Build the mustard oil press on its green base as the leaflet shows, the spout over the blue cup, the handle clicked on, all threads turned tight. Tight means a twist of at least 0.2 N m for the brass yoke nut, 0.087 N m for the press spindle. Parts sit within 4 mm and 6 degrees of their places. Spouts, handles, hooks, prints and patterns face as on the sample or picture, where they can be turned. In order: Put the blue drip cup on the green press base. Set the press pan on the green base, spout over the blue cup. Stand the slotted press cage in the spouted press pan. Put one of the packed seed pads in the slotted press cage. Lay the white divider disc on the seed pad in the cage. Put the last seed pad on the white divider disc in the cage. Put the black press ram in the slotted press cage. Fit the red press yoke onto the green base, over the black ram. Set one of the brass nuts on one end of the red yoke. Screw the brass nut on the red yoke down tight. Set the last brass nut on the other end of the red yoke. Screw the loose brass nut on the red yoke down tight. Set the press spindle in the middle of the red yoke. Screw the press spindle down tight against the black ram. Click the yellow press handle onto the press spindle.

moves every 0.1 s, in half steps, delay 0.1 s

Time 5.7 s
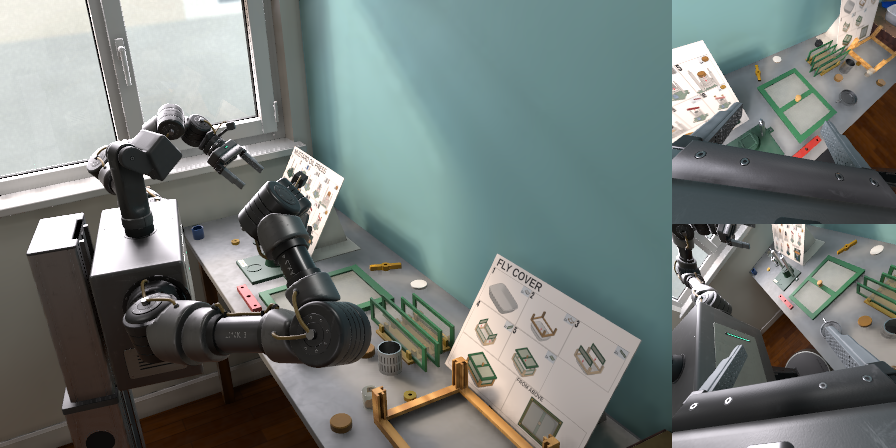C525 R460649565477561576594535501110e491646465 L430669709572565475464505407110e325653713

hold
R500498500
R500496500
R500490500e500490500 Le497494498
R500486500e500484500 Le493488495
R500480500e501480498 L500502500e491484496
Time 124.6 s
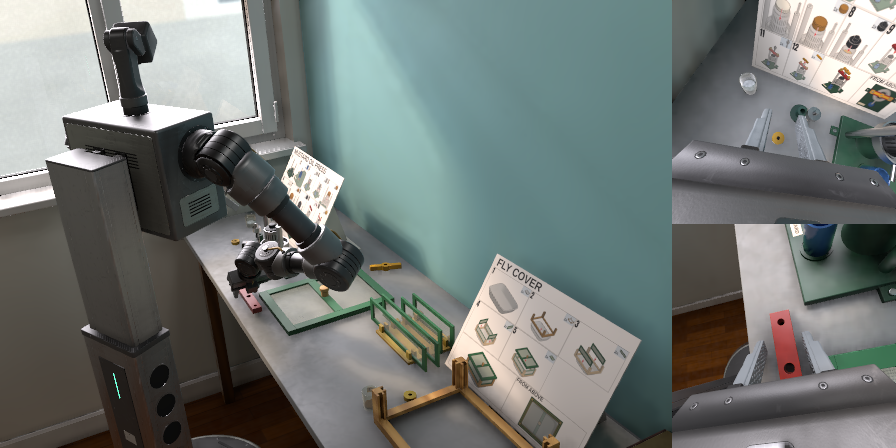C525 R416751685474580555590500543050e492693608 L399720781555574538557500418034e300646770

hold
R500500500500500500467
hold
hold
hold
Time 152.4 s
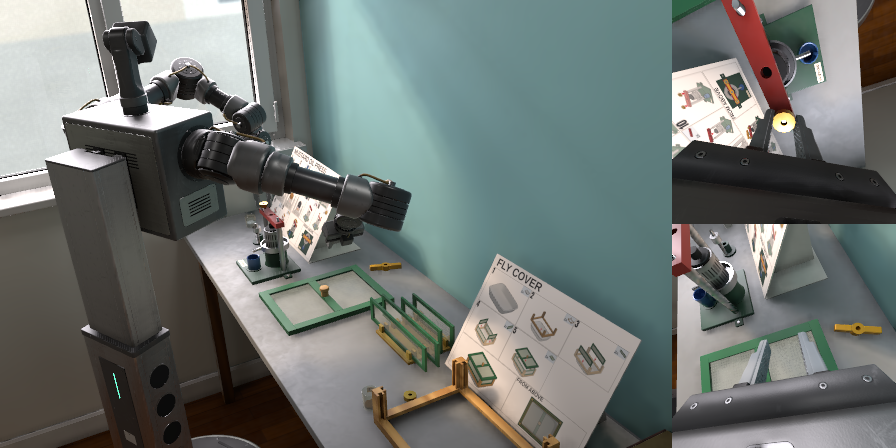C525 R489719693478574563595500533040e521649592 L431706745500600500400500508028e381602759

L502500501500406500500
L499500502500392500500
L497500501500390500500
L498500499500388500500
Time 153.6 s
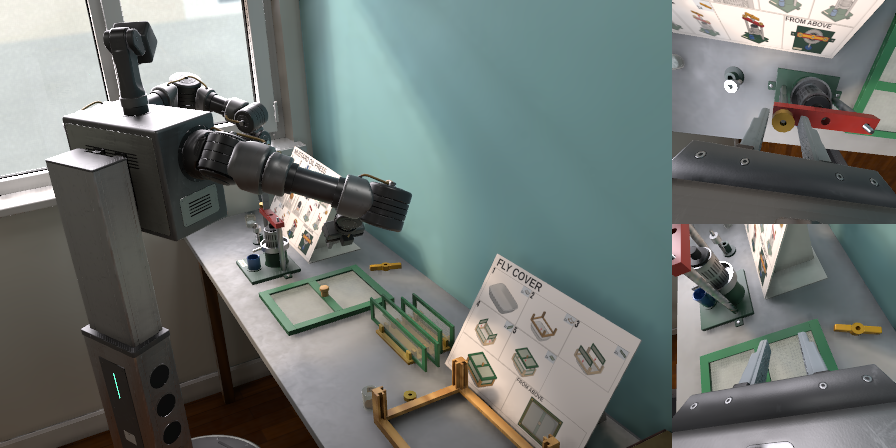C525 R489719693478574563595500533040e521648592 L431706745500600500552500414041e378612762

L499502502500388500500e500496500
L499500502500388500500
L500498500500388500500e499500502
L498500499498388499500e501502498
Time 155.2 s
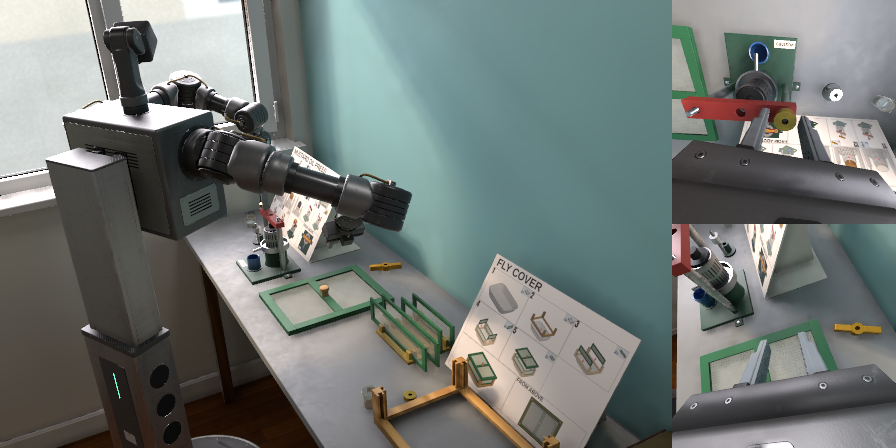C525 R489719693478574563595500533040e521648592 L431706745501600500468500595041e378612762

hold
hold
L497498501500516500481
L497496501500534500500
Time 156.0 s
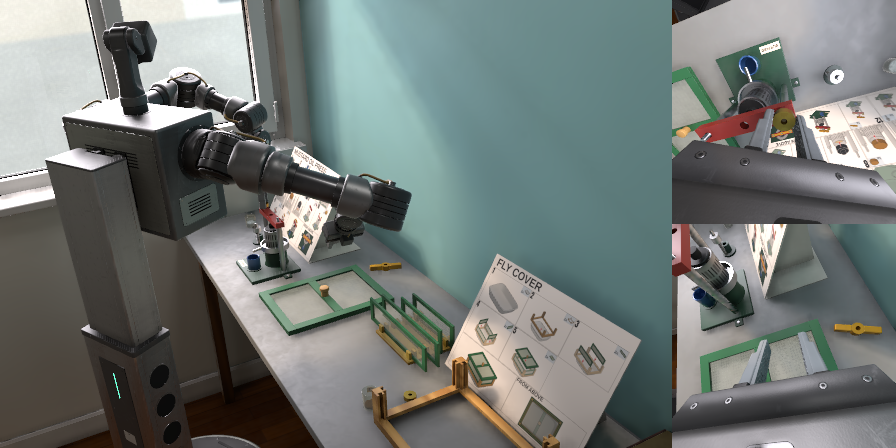C525 R489719693478574563595500533040e521649592 L431706745500600500527500596029e379608761

L500500500500612500500e510472490
L500500500502610501490
L500500500502610501500
L500500500500612500500
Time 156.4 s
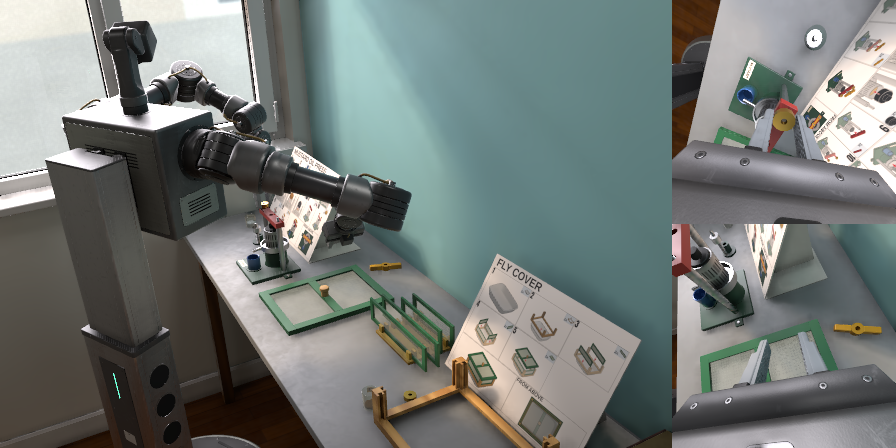C525 R489719693478574563595500533040e521648592 L431706745500600500587500550029e381603759

L500500500500612500500e509472487
L500500500500612500500e507480490
L500500500502612501500e505488493
L500500500500612500500e500500500
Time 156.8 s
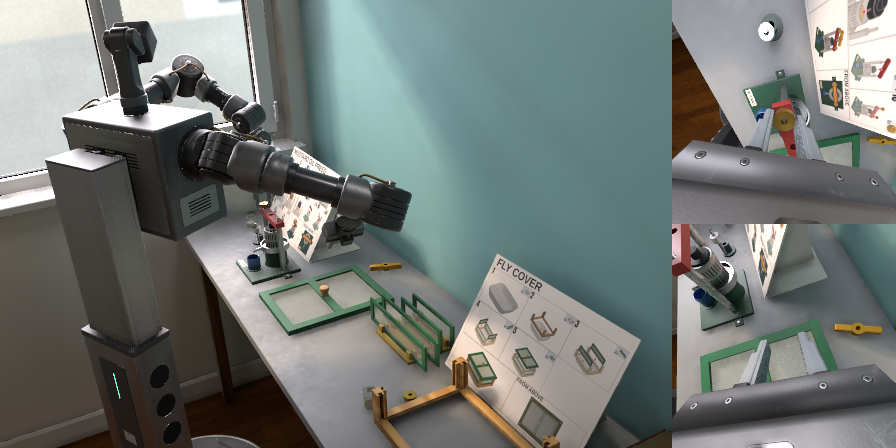C525 R489719693478574563595500533040e521649592 L430706745500600500597500475029e382599758

L500500500500612500500e500500500
L500500500500612500500e499502502
L500500500500614500500
L500500500501612498500e500500500
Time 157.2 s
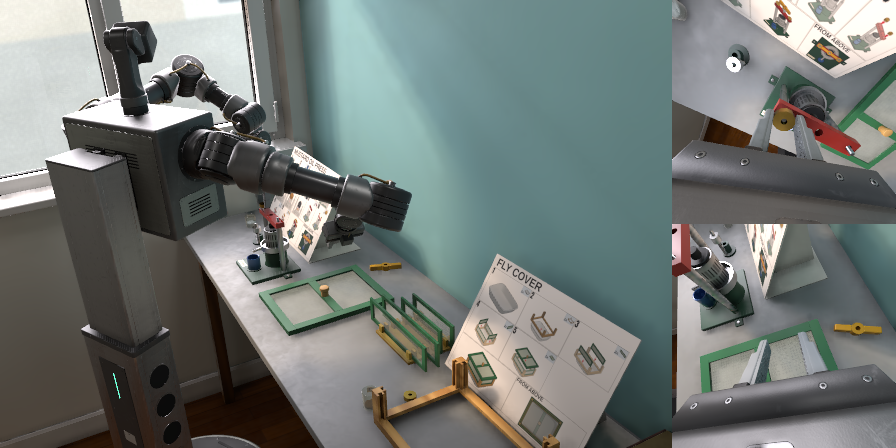C525 R489719693478574563595500533040e521648592 L430706745500600500552500414029e382599757

L500500500501612498500e500502500
L501500498500612500500e498506503
L501500498502612501500
L501500498501614498500e499502502
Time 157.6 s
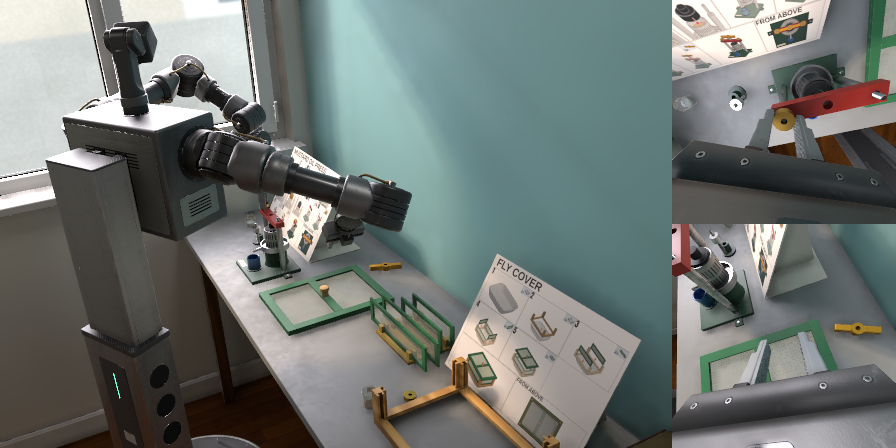C525 R489719693478574563595500533040e521648592 L430706745500600500477500403029e382599757

L501500498501614498500
L501500498501614498500e499504502
L501500498501612498500e500502500
L501500498501612498500e499504502
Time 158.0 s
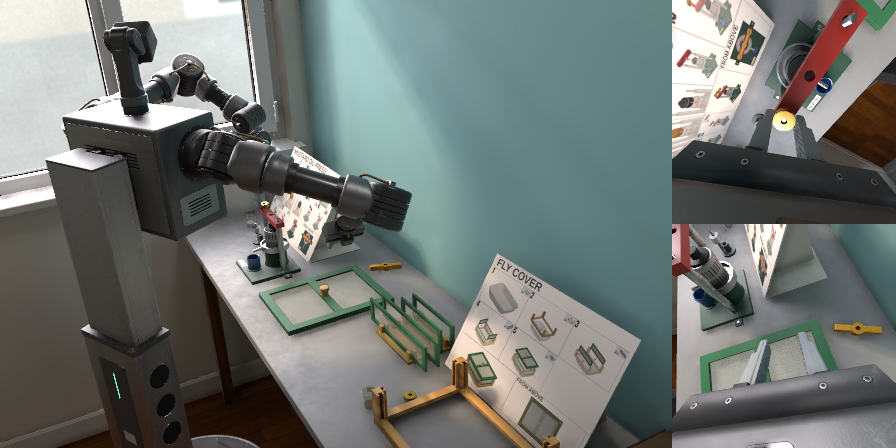C525 R489719693478574563595500533040e521649592 L430706745500600500415500447029e382599757

L501500498501612498500e500500500
L501500498501606498500
L501500498501570498500
hold
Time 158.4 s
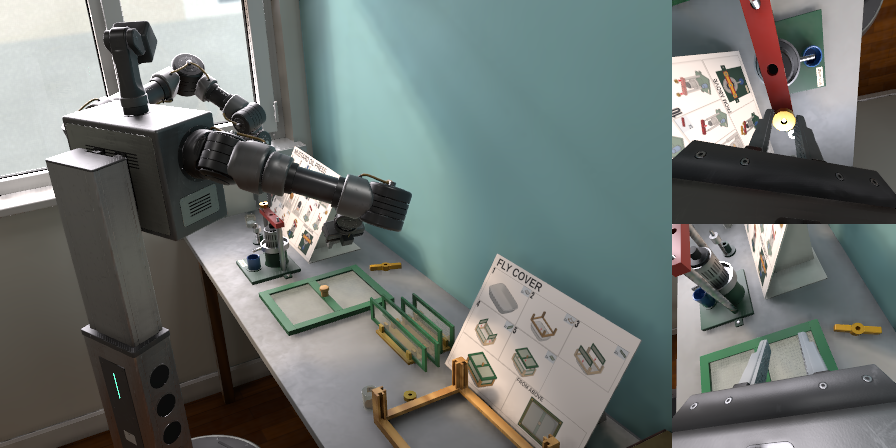C525 R489719693478574563595500533040e521649592 L431706745500600500401500512029e383598757

hold
hold
L501500498500486500512
L501500498500466500500
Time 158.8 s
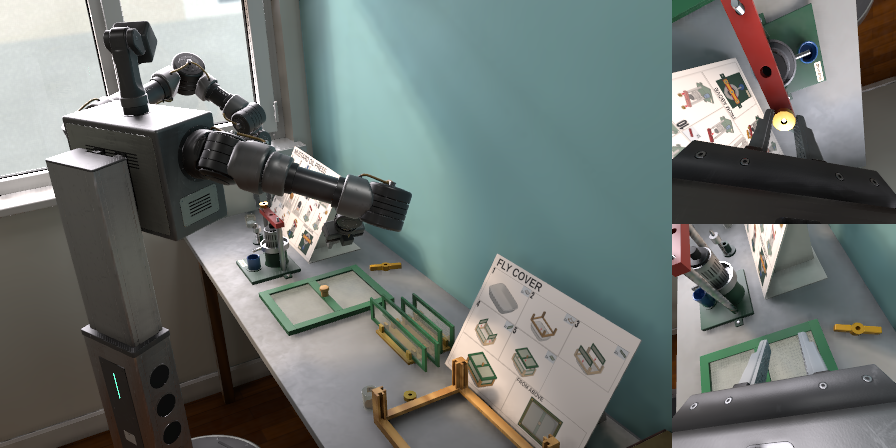C525 R489719693478574563595500533040e521649592 L431706745500600500401500512029e383598756

L501500498501434498500
L500500500501406498500
L499500502500392500500
L499500502498388499500
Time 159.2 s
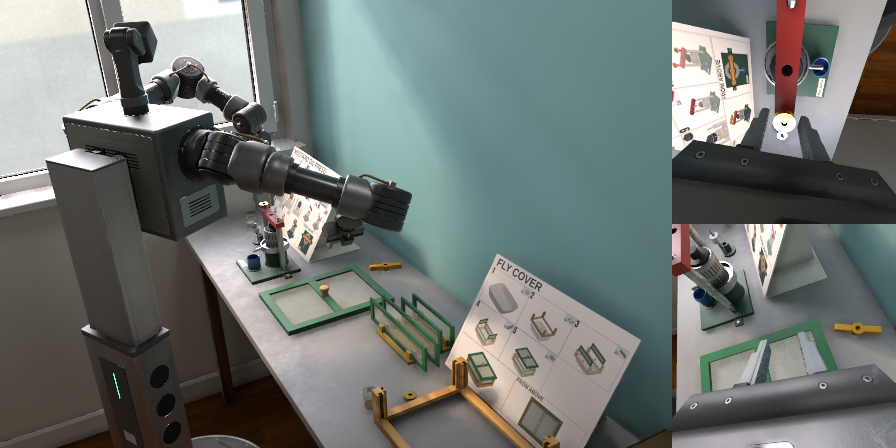C525 R489719693478574563595500533040e521649592 L431706745500600501410500456041e381602759

L497500501498386499500
L499500502500388500500
L500500500500388500500
L500500500500390500500
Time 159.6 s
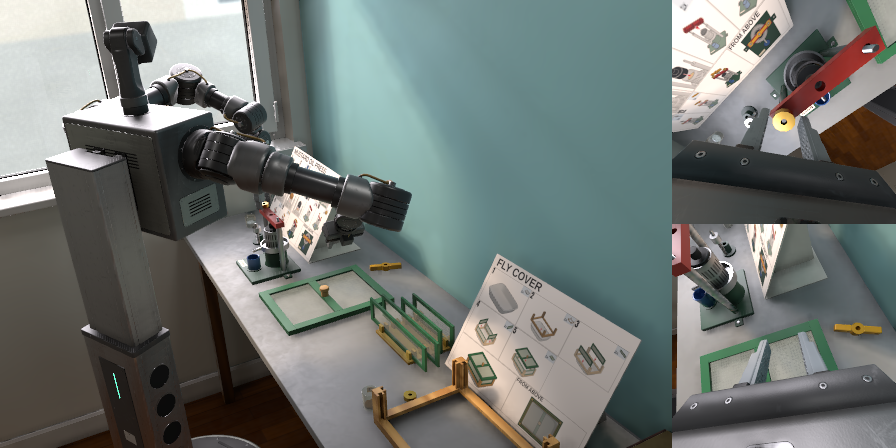C525 R489719693478574563595500533040e521649592 L431706745500600500467500406041e379608761

L498500499500388500500
L497500501500388500500e494520505
L500500500500388500500
L500500500500388500500e499500502
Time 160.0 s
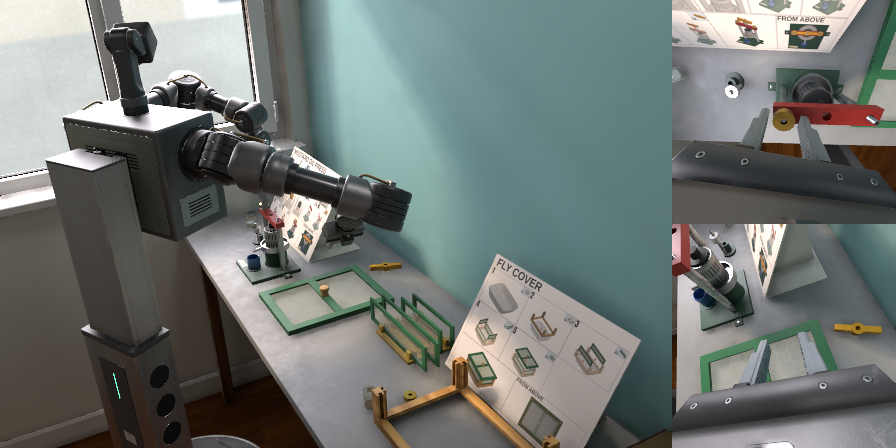C525 R489719693478574563595500533040e521649591 L431706745500600500542500409041e377612763

L500500500500388500500
L500500500500386500500e500494500
L498502499500388500500e500498500
L500498500500390500500
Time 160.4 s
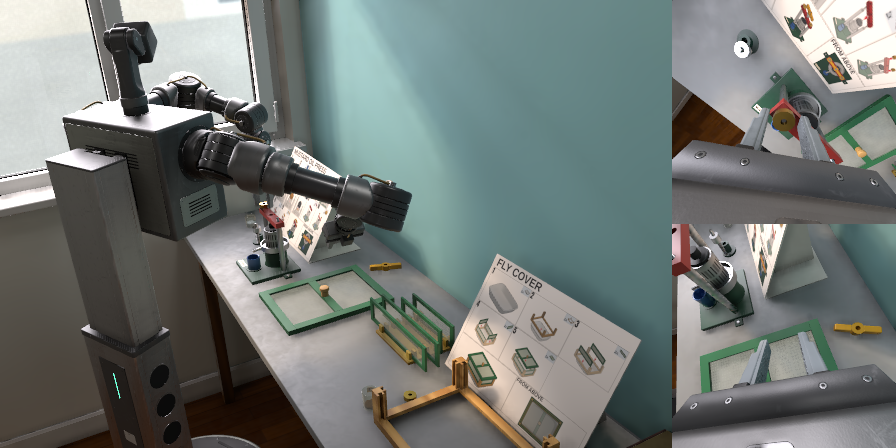C525 R489719693478574563595500533040e521649592 L431706745500600500594500465041e378612763

L498500499500388500500e500496500
L500500500500386500500
L500498500500388500500e500490500
L498500499498388499500
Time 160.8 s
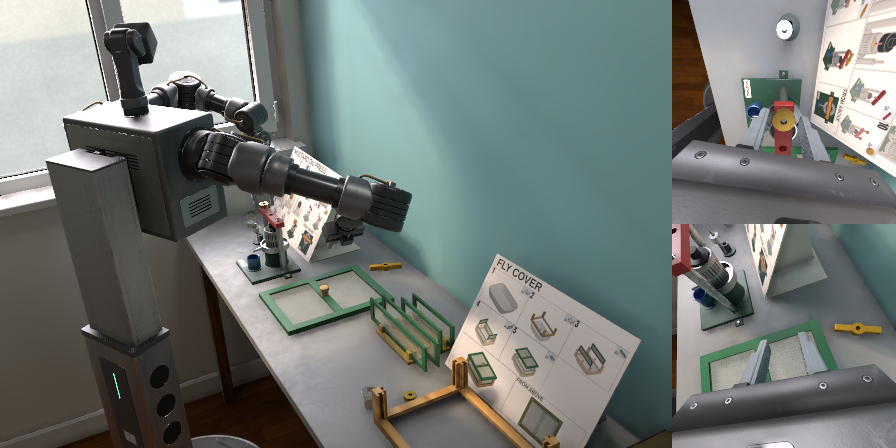C525 R489719693478574563595500533040e521649591 L431706745500600501591500541041e378612762

L500500500498388499500e500496500
L500502500500388500500e504500498
L502498501500388500500e500498500
L498500499500390500500e500500500
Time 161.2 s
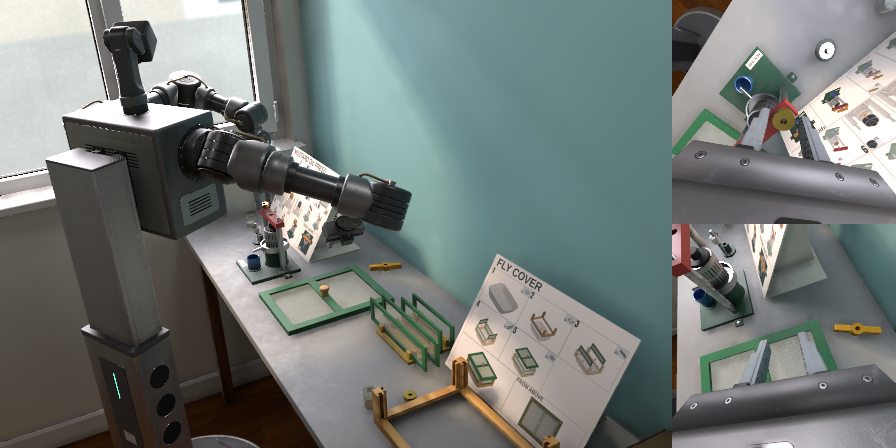C525 R489719693478574563595500533040e521649592 L431706745500600501537499593041e378612762

L500500500500388500500
L500498500500394500500e499500502
L498502499498430499500
L499498502
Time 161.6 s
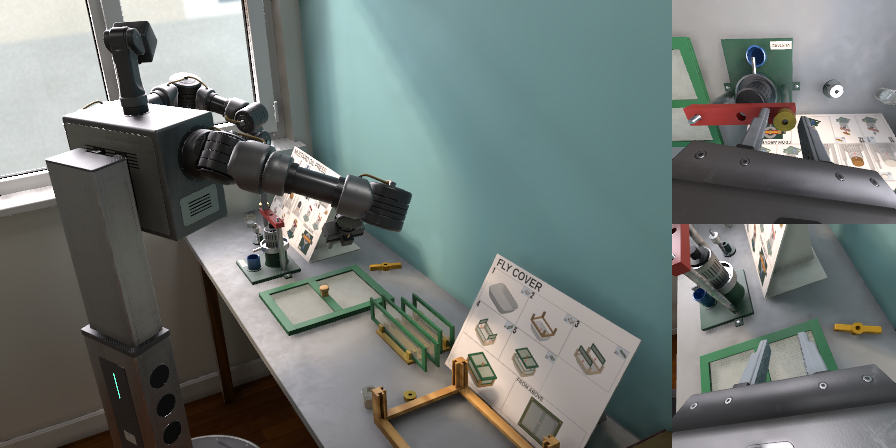C525 R489719693478574563595500533040e521649592 L431706745500600500470500596041e378613763

hold
hold
hold
L500500500500514500481
L500500500500534500500
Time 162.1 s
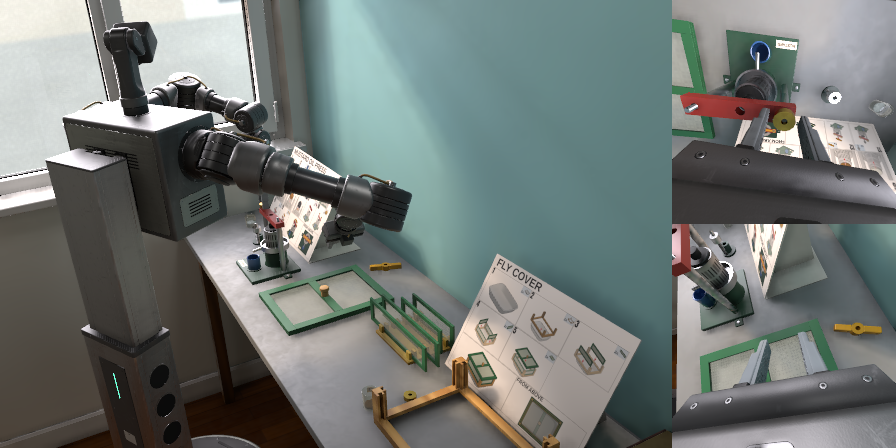C525 R489719693478574563595500533040e521649591 L431706745500600500469500595041e377613763

L500500500500566500500e506480495
L498500499500592500500
L498500499502608501500
L500500500502612501491
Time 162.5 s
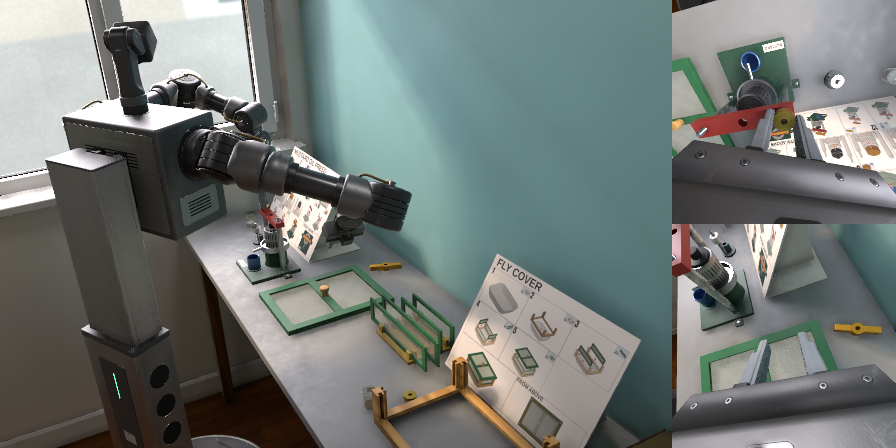C525 R489719693478574563595500533040e521648592 L431706745501600500518500598028e378609762

L500500500500612500500e510474490
L500500500500612500500
L500500500500612500500
L500500500502612501500e512474486
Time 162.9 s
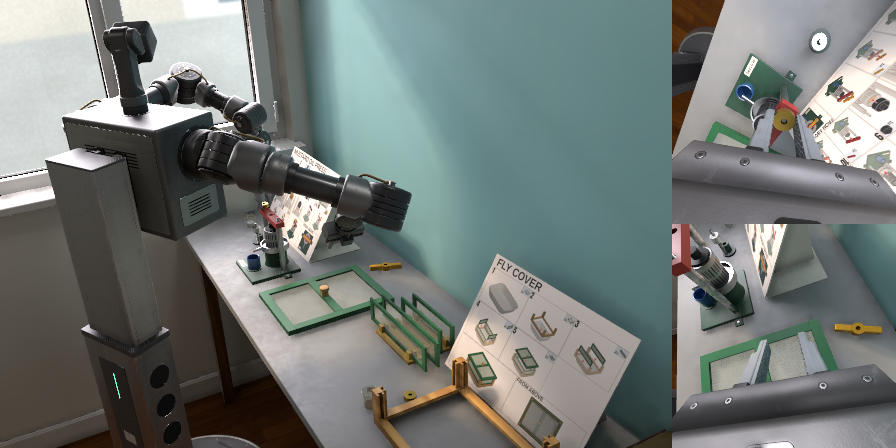C525 R489719693478574563595500533040e521649592 L431706745500600500582500558028e380604760

L500500500500612500500
L500500500500612500500
L500500500500614500500e505486493
L500500500501612498500
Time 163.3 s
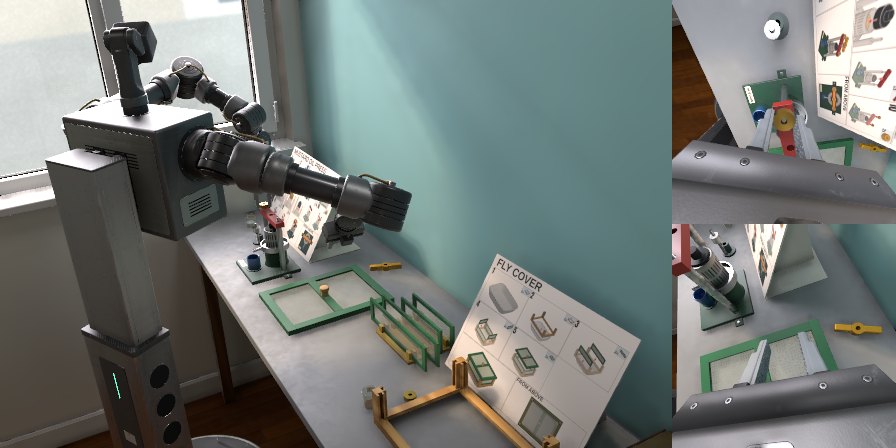C525 R489719693478574563595500533040e521649592 L430706745500600500599500484028e382600758

L500500500501612498500e500500500
L500500500500610500500
L500500500500612500500e499504502
L500500500502612501500
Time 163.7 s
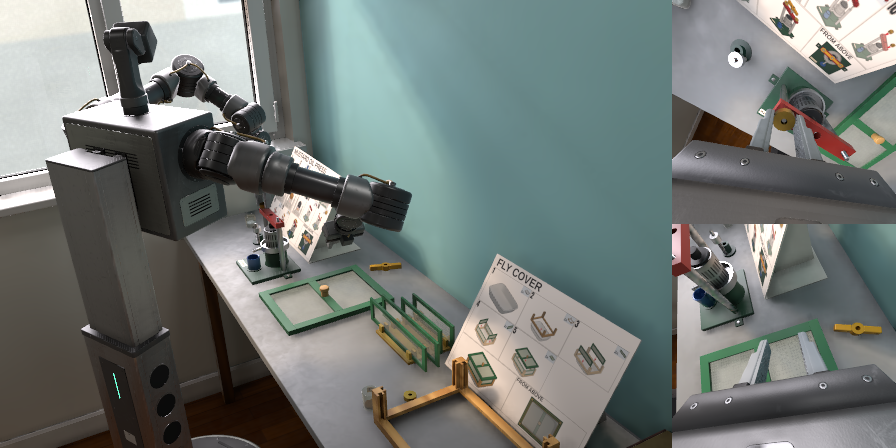C525 R489719693478574563595500533040e521649592 L430706745500600500559500420028e382599757

L500500500500612500500e498506503
L501500498501612498500
L501500498501612498500e498506503
L501500498500614500500
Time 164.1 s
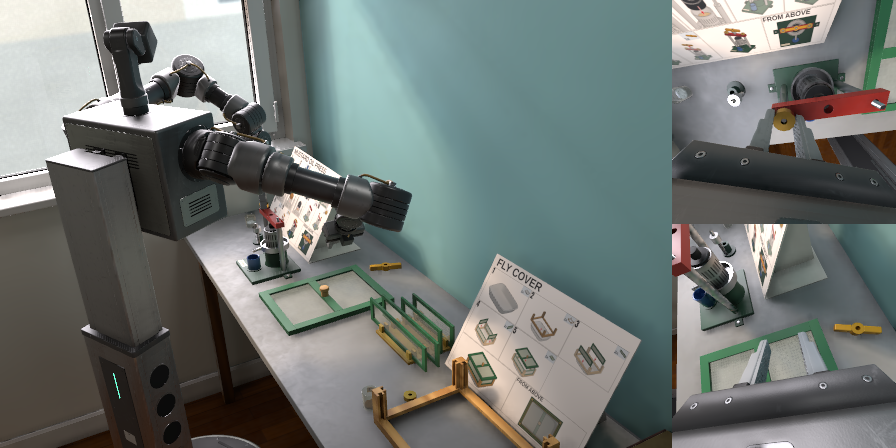C525 R489719693478574563595500533040e521649592 L430707745500600500486500401028e382599757

L501500498500614500500e499502502
L501500498500612500500
L501500498500612500500e498506503
L501500498500612500500
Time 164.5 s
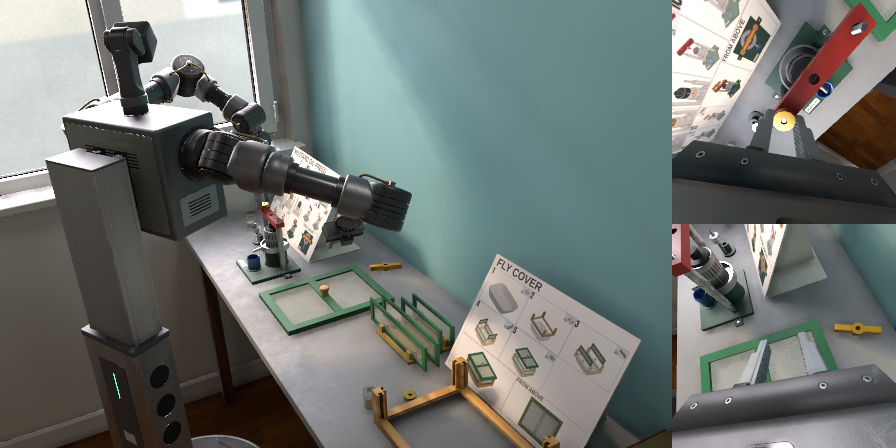C525 R489719693478574563595500533040e521649592 L430707745500600500420500440027e382599757

L501500498500610500500
L501500498500606500500
L501500498500570500500
L501500498500530500500
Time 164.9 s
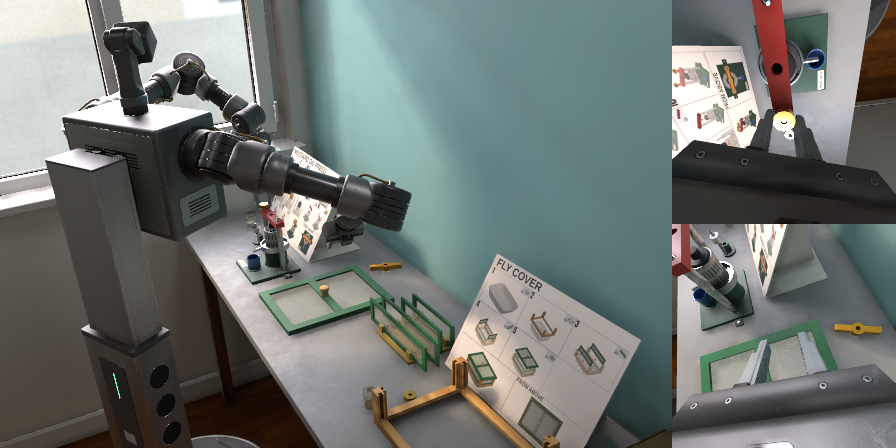C525 R489719693478574563595500533040e521649592 L431707745500600500400500508027e384596755

hold
hold
hold
L501500498500484500513
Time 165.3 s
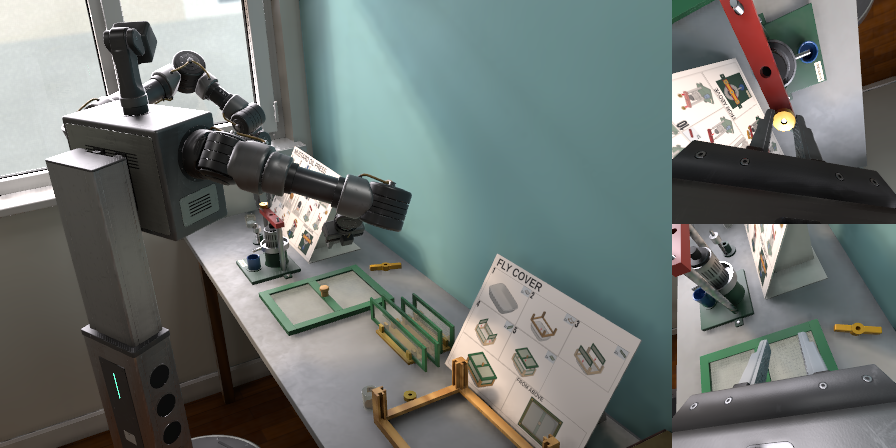C525 R489719693478574563595500533040e521649592 L431707745500600500401500515027e384596755

L501500498500466500500
L501500498500434500500
L500500500500406500500
L499500502500390500500
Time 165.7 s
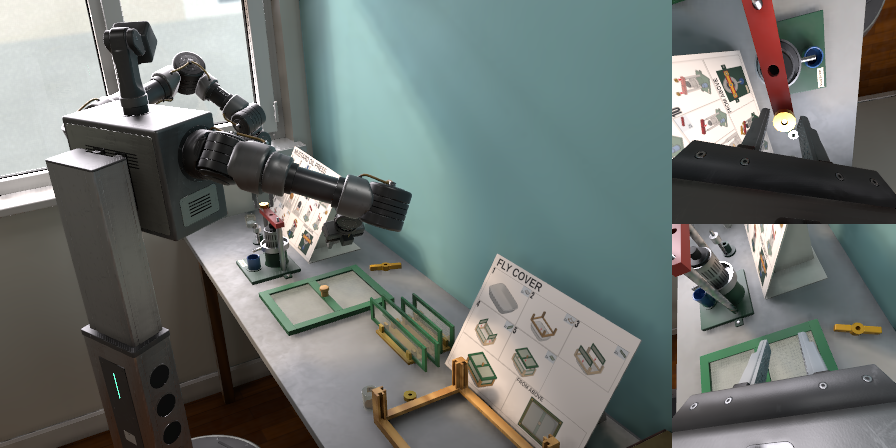C525 R489719693478574563595500533040e521649591 L431707745500600500401500483040e383599757

L497500501500388500500
L497500501500388500500
L500500500500390500500
L500500500501388498500
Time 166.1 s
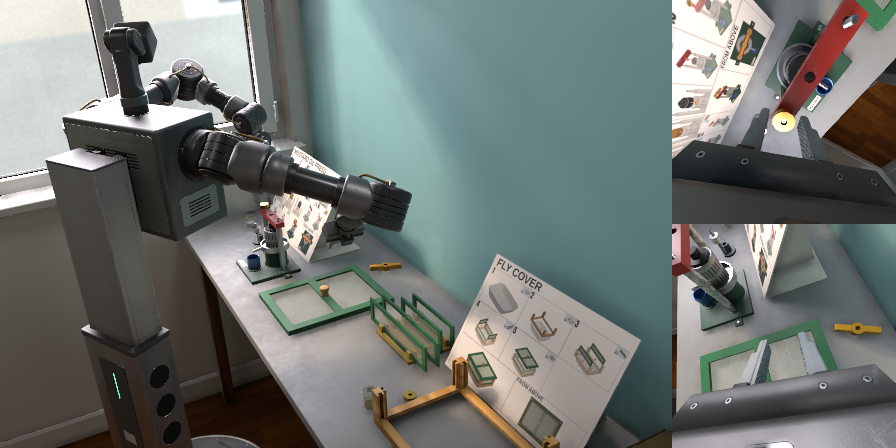C525 R489719693478574563595500533040e521649591 L431707745500600500441500419040e380605760

L500500500501388498500
L500500500500388500500
L500500500498390499500e493520507
L500500500498390499500
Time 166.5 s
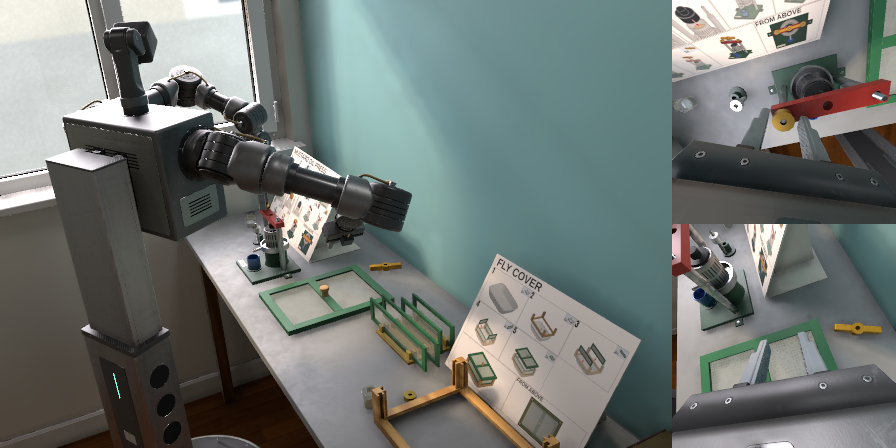C525 R489719693478574563595500533040e521649592 L431707745500600500515500401040e378610762

L500500500500390500500
L500500500500388500500e499510502
L500500500500388500500e499500502
L500498500500388500500
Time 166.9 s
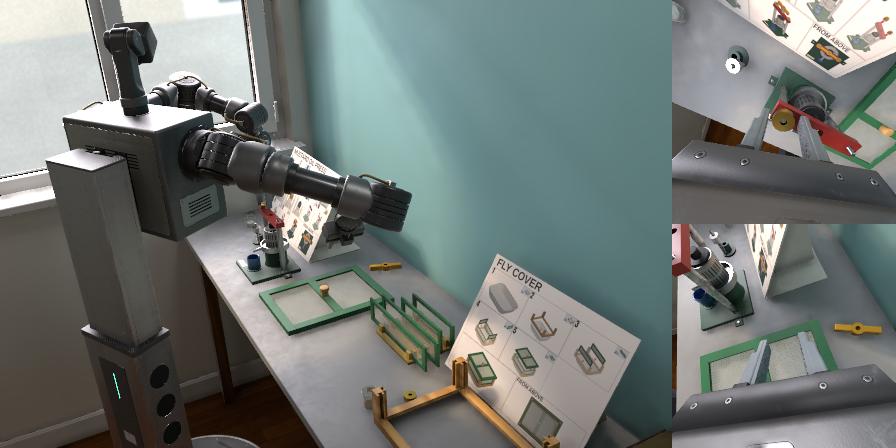C525 R489719693478574563595500533040e521649592 L431707745500600500579500439040e378612763

L498500499500388500500e500502500
L498500499500388500500
L500500500500388500500e500492500
L500500500500388500500e500494500
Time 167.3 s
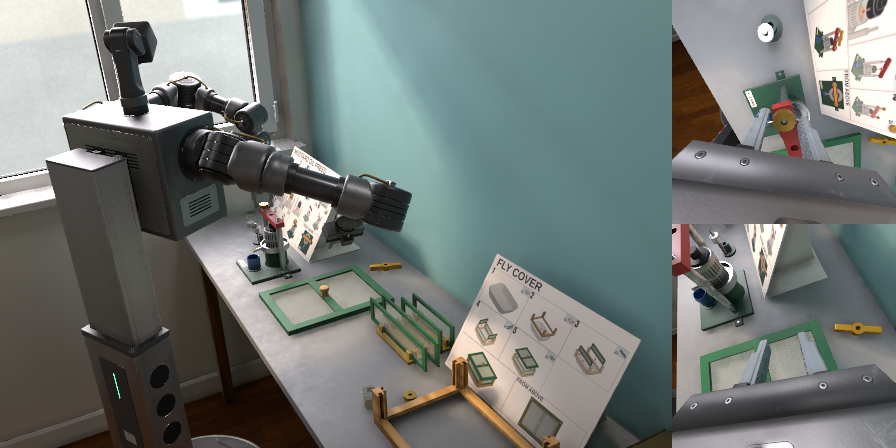C525 R489719693478574563595500533040e521649592 L431707745500600500599500513040e377613763

L500498500500390500500e499498502
L499500497500388500500e499498502
L500500500498388499500
L500500500500388500500e500494500
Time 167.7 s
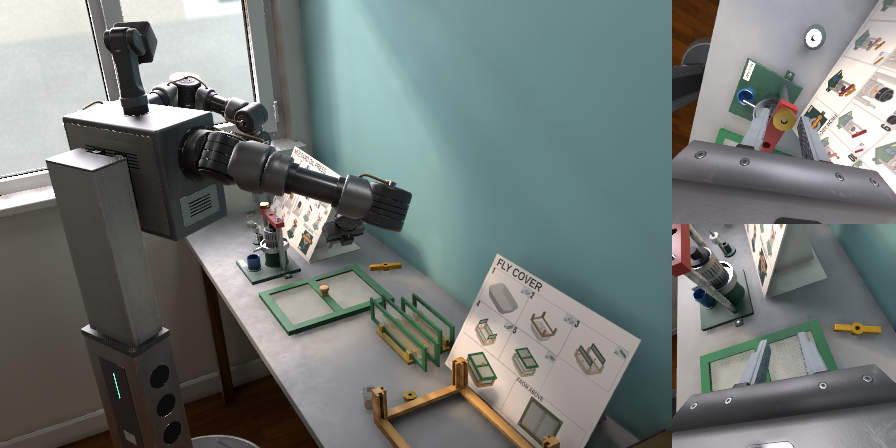C525 R489719693478574563595500533040e521649592 L431707745500600501563499578040e378613763

L499500502500388500500
L500500500500388500500e500492500
L498500499498394499500e501500498
L500498500500432500500
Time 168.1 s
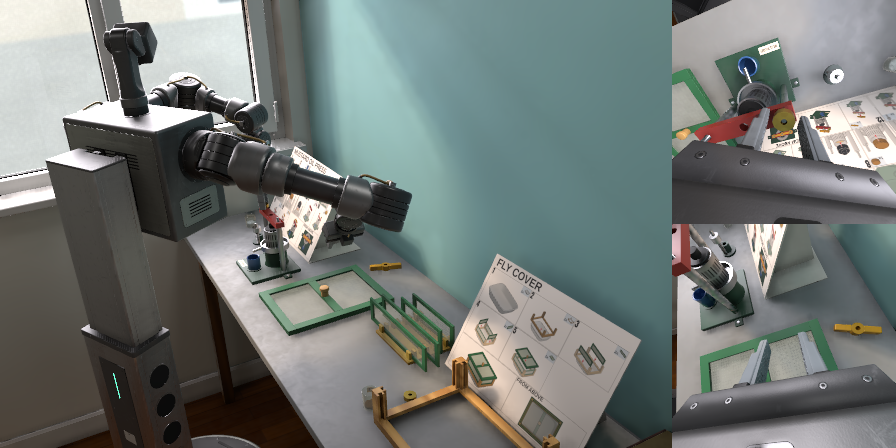C525 R489719693478574563595500533040e521649591 L431707745500600500490500599040e378612763

L498500499500472500500
hold
hold
L500500500500516500481
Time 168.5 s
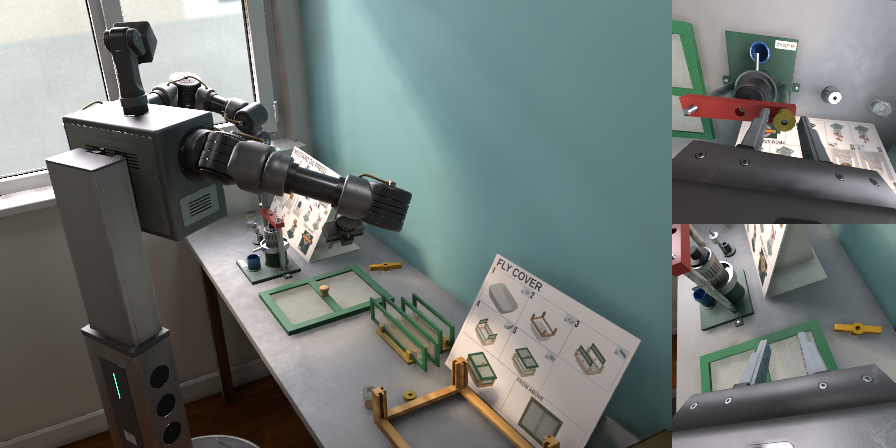C525 R489719693478574563595500533040e521649592 L431707745500600501469500595040e378613763

L500500500500534500500
L500500500500566500500e507480493
L500500500500592500500
L500500500500608500500
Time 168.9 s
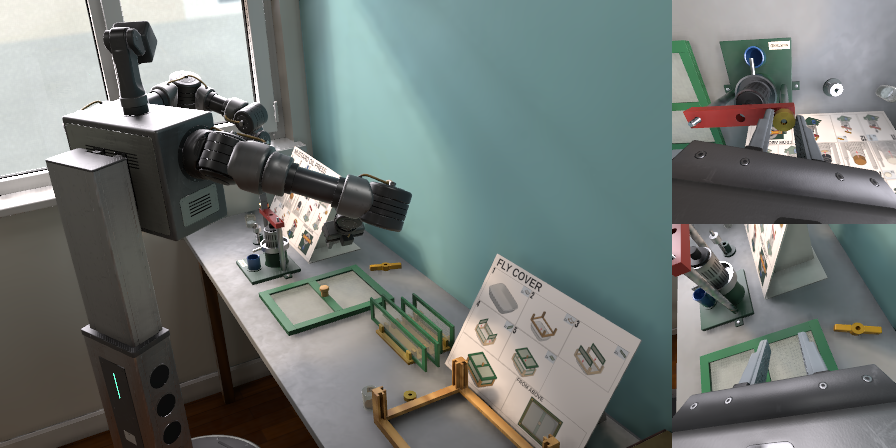C525 R489719693478574563595500533040e521649592 L431707745500600500500500600029e378610762

L500500500500612500500
L500500500500612500490e510474490
L500500500502612501500
L500500500502612501500
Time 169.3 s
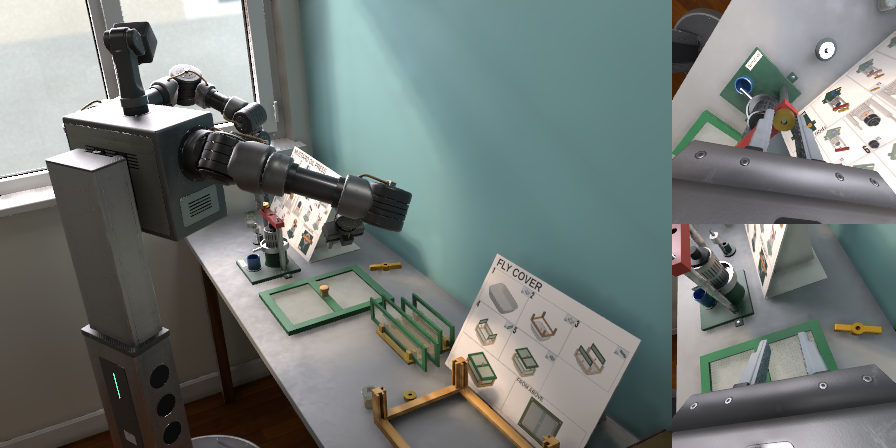C525 R489719693478574563595500533040e521649592 L431707745501600500570500571028e380605760

L501500498502610501500
L501500498500612500500e512474486
L501500498500612500500
L500500500500610500500e505486493
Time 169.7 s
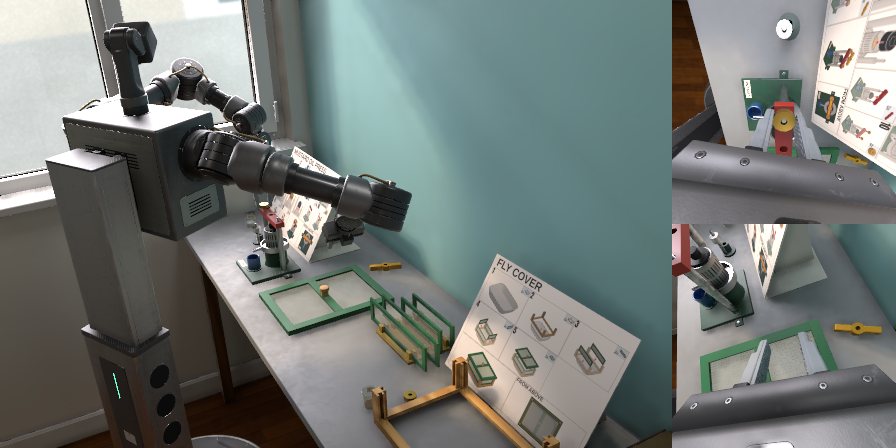C525 R489719693478574563595500533040e521649592 L431707745500600500600500502028e382600758

L500500500500612500500e501496498
L500500500500612500500e499502502
L500500500500612500500e500500500
L500500500502612501500e500502500
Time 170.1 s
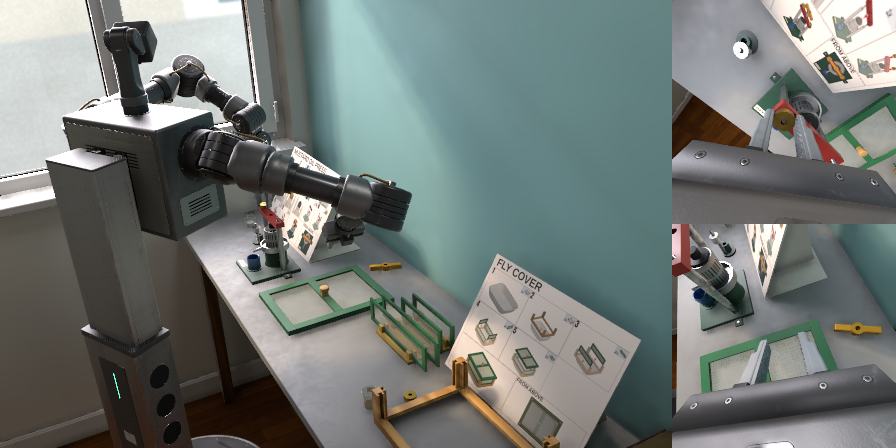C525 R489719693478574563595500533040e521649592 L431707745500600500573500432028e382600757

L501500498502610501500
L500500500500610500500e500500500
L500500500501612498500e500500500
L500500500501612498500e498504503
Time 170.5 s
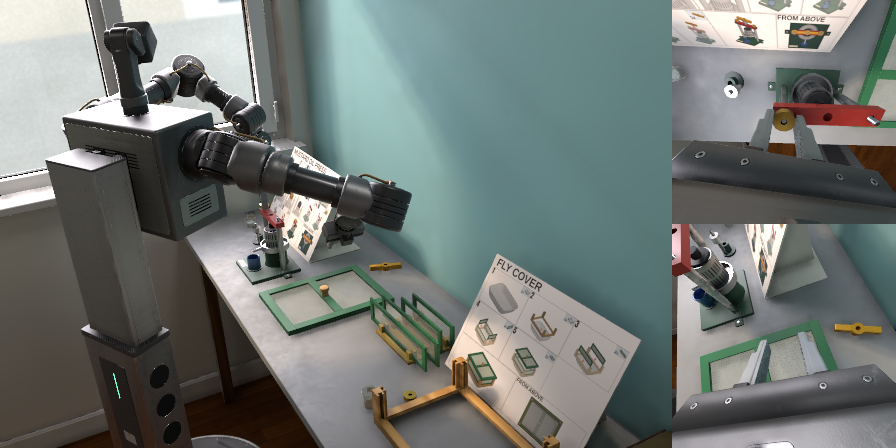C525 R489719693478574563595500533040e521649592 L431707745500600500505500400028e382600757

L500500500500612500500e500500500
L500500500502612501500e500500500
L500500500503612499500e501498498
L500500500501612498500e500500500
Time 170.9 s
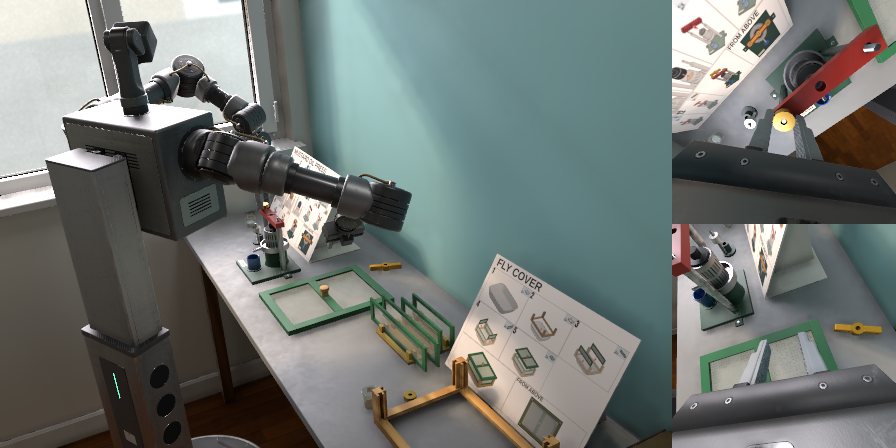C525 R489719693478574563595500533040e521649592 L431707745500600500434500425028e382600757

L500500500501612498500e501498498
L500500500501612498500e500500500
L500500500501606498500
L500500500501570498500
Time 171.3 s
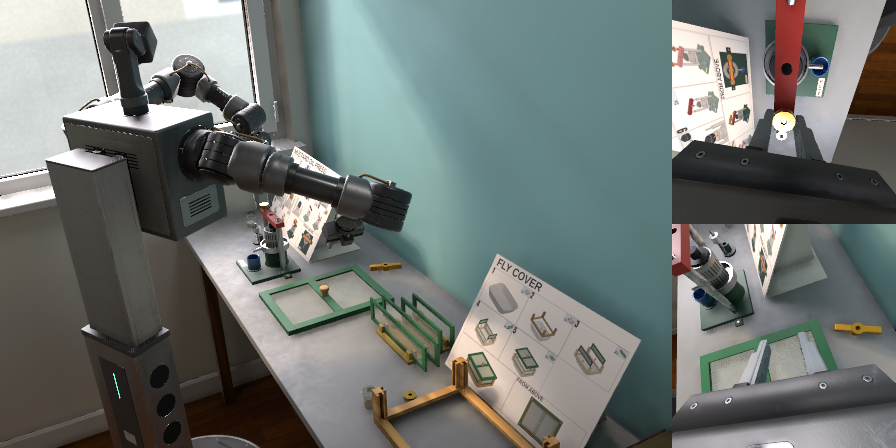C525 R489719693478574563595500533040e521649592 L431707745500600500400500493028e383599757

hold
L500500500501506498500
hold
hold
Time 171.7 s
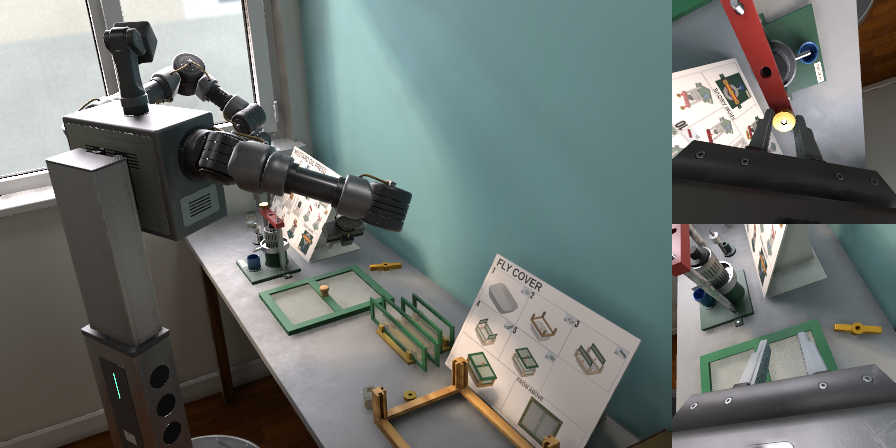C525 R489719693478574563595500533040e521649592 L431707745500600500401500514028e383598756

L500500500501484498513
L500500500500466500500
L500500500500434500500
L500500500501408498500
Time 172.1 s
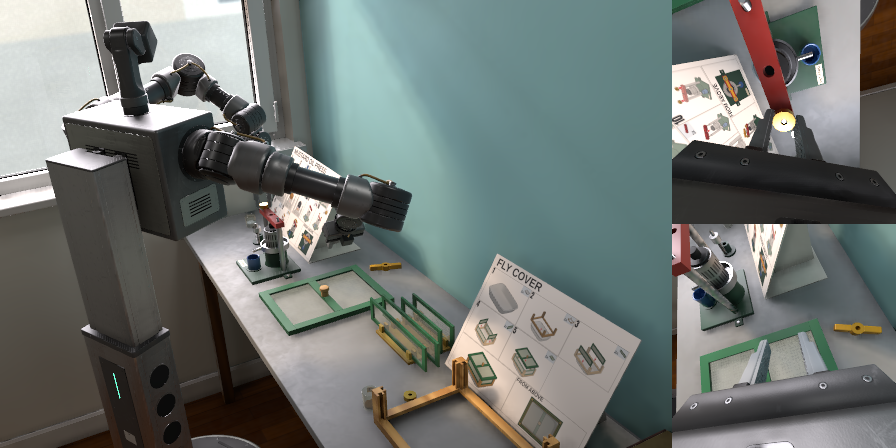C525 R489719693478574563595500533040e521649592 L431707745500600500400500499035e382600757

L500500500501392498500
L500500500500390500500
L500500500498388499500
L500500500500388500500
